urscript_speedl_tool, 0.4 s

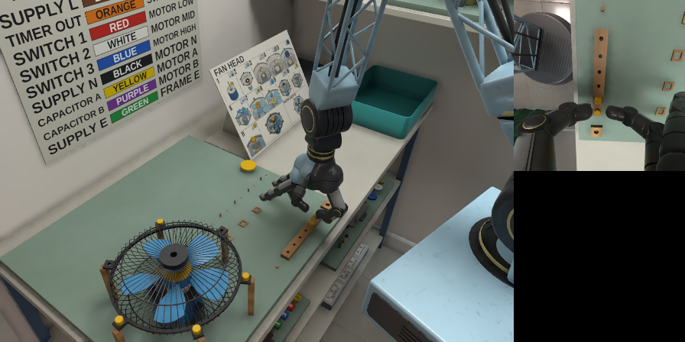R 148 697 708, 0 100 0, -82 0 58, 20, tips 0 -23 158, 30 123 159, 0 20 160, -30 125 157. Base. Camera 763, 1 63 78, 100 -2 0

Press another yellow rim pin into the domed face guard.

speedl(in_tool([0.000, 0.000, 0.035, 0.00, 0.00, 0.00]), a=5)
rq_move(222)
set_thumb([0.000, 0.000, 0.000])
set_index([0.000, 0.000, 0.000])
set_middle([0.000, 0.000, 0.000])
set_ring([0.000, 0.000, 0.000])
set_base([0.000, 0.000, 0.000])
